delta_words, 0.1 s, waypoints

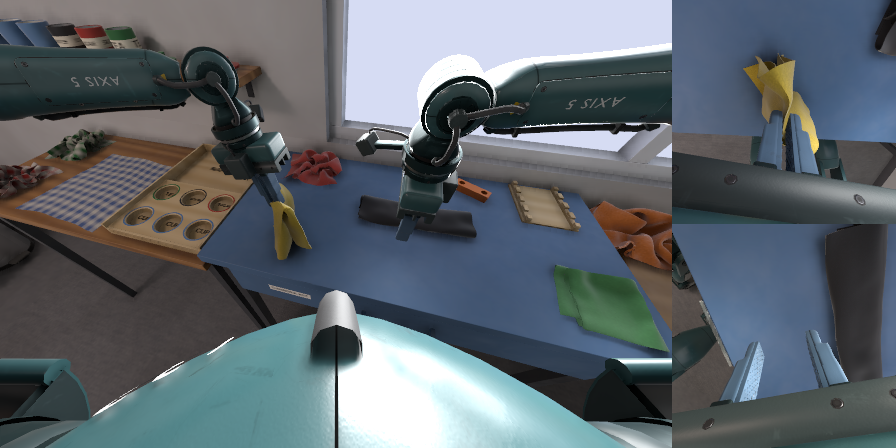R 121 295 263, 2 100 9, 25 -9 96, 45. L -118 296 323, 22 97 -7, 94 -23 -25, 6. Base. Head 0 49. Camera 1210, 0 75 66, 100 0 0

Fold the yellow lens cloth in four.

R left 1 L left 11 down 8 away 3 tipnear 1 tipright 2 close 2 B500500500
